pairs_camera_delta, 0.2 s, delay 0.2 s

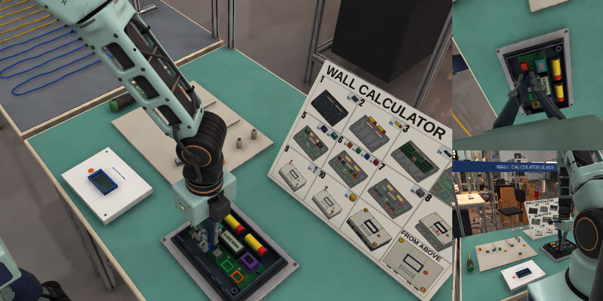R -37 175 848, 0 68 73, 76 -47 44, 12. Base. Camera 790, 0 -68 -73

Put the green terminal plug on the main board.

position x=+1 y=-1 z=-1 rotation rx=+0.0 ry=+0.2 rz=-0.1 grip=+14 | base forward=+0 left=+0 turn_left=+0.0
